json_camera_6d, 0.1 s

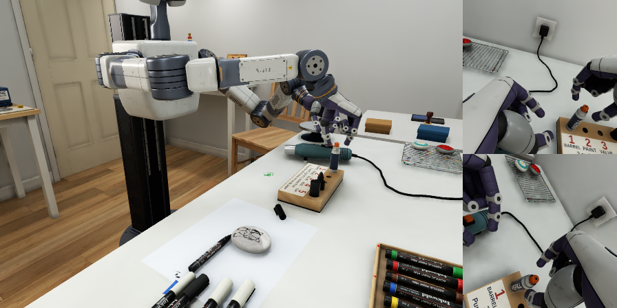R 283 -35 758, 0 94 35, 99 -4 10, 22, tips 15 21 124, 15 73 126, 6 43 72, -10 40 63, -22 40 56. L 283 -76 857, -16 86 -48, -98 -7 19, 11, tips 15 -28 124, 15 -65 125, 6 -44 74, -10 -41 66, -21 -39 60. Base. Camera 350, 0 -94 -35
{"right": {"position": [0.283, -0.035, 0.758], "rotation": [-0.111, -0.350, 0.930, 0.994, -0.041, 0.103], "gripper": 0.022, "thumb": [0.015, 0.021, 0.124], "index": [0.015, 0.073, 0.126], "middle": [0.006, 0.043, 0.072], "ring": [-0.010, 0.040, 0.063], "little": [-0.022, 0.040, 0.056]}, "left": {"position": [0.283, -0.076, 0.857], "rotation": [-0.132, -0.499, -0.856, -0.979, -0.072, 0.193], "gripper": 0.011, "thumb": [0.015, -0.028, 0.124], "index": [0.015, -0.065, 0.125], "middle": [0.006, -0.044, 0.074], "ring": [-0.010, -0.041, 0.066], "little": [-0.021, -0.039, 0.060]}, "base": [0.000, 0.000, 0.000]}

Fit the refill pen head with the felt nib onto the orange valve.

{"right": {"position": [0.283, -0.035, 0.758], "rotation": [-0.111, -0.350, 0.930, 0.994, -0.041, 0.103], "gripper": 0.022, "thumb": [0.015, 0.020, 0.124], "index": [0.015, 0.074, 0.125], "middle": [0.006, 0.043, 0.075], "ring": [-0.010, 0.040, 0.066], "little": [-0.022, 0.040, 0.058]}, "left": {"position": [0.283, -0.076, 0.857], "rotation": [-0.132, -0.499, -0.856, -0.979, -0.072, 0.193], "gripper": 0.012, "thumb": [0.015, -0.028, 0.125], "index": [0.015, -0.065, 0.126], "middle": [0.006, -0.044, 0.074], "ring": [-0.010, -0.041, 0.066], "little": [-0.021, -0.039, 0.060]}, "base": [0.000, 0.000, 0.000]}
